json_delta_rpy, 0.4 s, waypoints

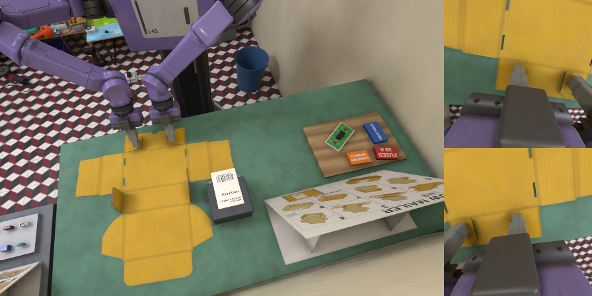R 437 -155 26, 43 4 -90, 9 -100 0, 0. L 426 -27 26, 43 4 -90, 8 -100 0, 0. Camera 873 139 779, -46 1 -89, 6 100 -2

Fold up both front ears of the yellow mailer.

{"right": {"position": {"x": -2.9, "y": -27.6, "z": 14.9}, "rotation": {"roll": 0.0, "pitch": 0.5, "yaw": 1.3}}, "left": {"position": {"x": -8.1, "y": -25.0, "z": 28.5}, "rotation": {"roll": -0.4, "pitch": 0.5, "yaw": 1.4}}}
